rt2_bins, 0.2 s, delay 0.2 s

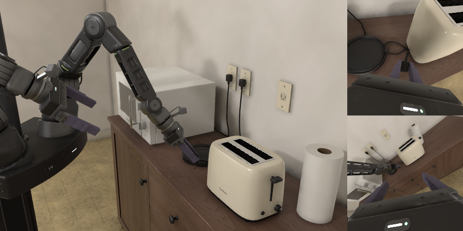R 394 -137 369, 53 60 -60, 52 -79 -33, 110. L 603 215 94, 59 15 -79, 26 -97 0, 25. Camera 885 -913 708, -29 89 -36, 95 30 -1

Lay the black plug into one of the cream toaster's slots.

0 128 128 128 128 128 128 0 119 126 145 126 115 102 255
